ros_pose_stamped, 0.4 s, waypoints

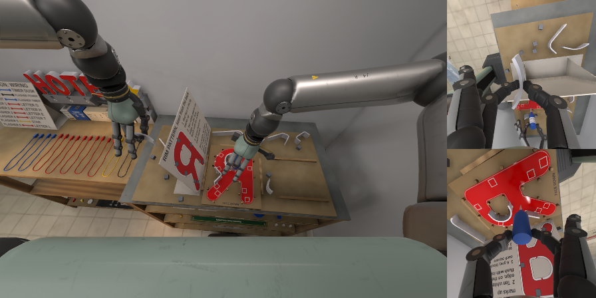R 437 -55 213, 8 23 -97, -92 39 2, 28, tips 0 -23 144, 23 84 143, 0 23 146, -23 77 145. L 449 266 347, -1 4 -100, 96 -28 -2, 0, tips 0 10 145, 23 -86 142, 0 -8 147, -23 -79 145. Base. Head 0 55. Camera 125 -1 728, 57 0 -82, 0 -100 0
right_pose: {position: {x: 0.4369, y: -0.0552, z: 0.2129}, orientation: {x: -0.546, y: 0.829, z: 0.075, w: 0.098}}
right_gripper: {position: 0.0284}
right_thumb: {thumb_x: 0.0000, thumb_y: -0.0234, thumb_z: 0.1444}
right_index: {index_x: 0.0230, index_y: 0.0836, index_z: 0.1433}
right_middle: {middle_x: 0.0000, middle_y: 0.0227, middle_z: 0.1464}
right_ring: {ring_x: -0.0230, ring_y: 0.0770, ring_z: 0.1448}
left_pose: {position: {x: 0.4487, y: 0.2663, z: 0.3468}, orientation: {x: -0.801, y: -0.599, z: -0.007, w: 0.020}}
left_gripper: {position: 0.0004}
left_thumb: {thumb_x: 0.0000, thumb_y: 0.0104, thumb_z: 0.1448}
left_index: {index_x: 0.0230, index_y: -0.0863, index_z: 0.1418}
left_middle: {middle_x: 0.0000, middle_y: -0.0077, middle_z: 0.1469}
left_ring: {ring_x: -0.0230, ring_y: -0.0787, ring_z: 0.1449}
base: {forward: 0.0000, left: 0.0000, turn_left: 0.000}
head: {pan: 0.001, tilt: 0.961}

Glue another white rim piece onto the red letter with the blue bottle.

right_pose: {position: {x: 0.4324, y: -0.0638, z: 0.2112}, orientation: {x: -0.546, y: 0.829, z: 0.075, w: 0.095}}
right_gripper: {position: 0.0136}
right_thumb: {thumb_x: 0.0000, thumb_y: -0.0155, thumb_z: 0.1418}
right_index: {index_x: 0.0230, index_y: 0.0884, index_z: 0.1395}
right_middle: {middle_x: 0.0000, middle_y: 0.0093, middle_z: 0.1415}
right_ring: {ring_x: -0.0230, ring_y: 0.0771, ring_z: 0.1448}
left_pose: {position: {x: 0.4963, y: 0.1531, z: 0.3479}, orientation: {x: -0.567, y: -0.824, z: 0.014, w: 0.001}}
left_thumb: {thumb_x: 0.0000, thumb_y: 0.0034, thumb_z: 0.1420}
left_index: {index_x: 0.0230, index_y: -0.0887, index_z: 0.1402}
left_middle: {middle_x: 0.0000, middle_y: 0.0031, middle_z: 0.1426}
left_ring: {ring_x: -0.0230, ring_y: -0.0783, ring_z: 0.1451}
base: {forward: 0.0001, left: 0.0000, turn_left: 0.000}
